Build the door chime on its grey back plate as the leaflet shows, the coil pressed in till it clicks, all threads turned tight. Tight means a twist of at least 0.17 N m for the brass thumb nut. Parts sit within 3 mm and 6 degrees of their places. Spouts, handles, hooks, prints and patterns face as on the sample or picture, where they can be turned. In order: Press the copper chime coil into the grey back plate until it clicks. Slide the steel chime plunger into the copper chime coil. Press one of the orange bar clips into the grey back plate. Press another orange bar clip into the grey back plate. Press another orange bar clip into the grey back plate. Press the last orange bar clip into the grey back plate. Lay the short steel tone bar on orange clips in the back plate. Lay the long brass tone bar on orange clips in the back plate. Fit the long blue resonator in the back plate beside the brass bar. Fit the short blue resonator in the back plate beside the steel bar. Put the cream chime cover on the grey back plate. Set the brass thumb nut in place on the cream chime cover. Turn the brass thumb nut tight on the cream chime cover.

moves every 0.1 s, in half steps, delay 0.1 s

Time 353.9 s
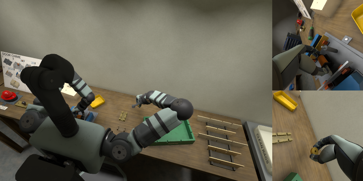C546 R517705411500600500474500597020t512522604i520554606m506555605r492536547e553617337 L403729401499598482597497477054t513494605i520427605m505428605r492466556e408622403

L497504497i499501500m501500501
L495504497
L493504498t499500500
Lm501499501
hold
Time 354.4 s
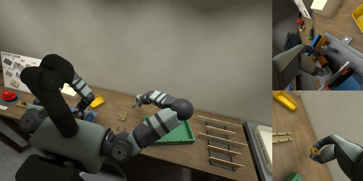C546 R517705411500600500474500597020t512522604i520554606m506555605r492536547e553617337 L403729401499598483597497477055t513495604i520428605m505429605r492466556e407622404

Lt499498500m502497501
hold
Lt499497500
hold
Lt499497500m502497500
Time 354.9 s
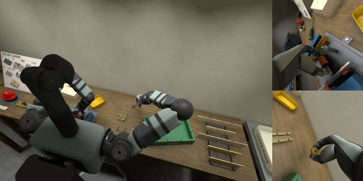C546 R517705411500600500474500597020t512522604i520554606m506555605r492536547e553617337 L403729401499598483597497477055t513495604i520427605m505428605r492466556e407622404

Li498501500
Lt499497500
Lt499497500m502496500
hold
Lt499497500m503497500
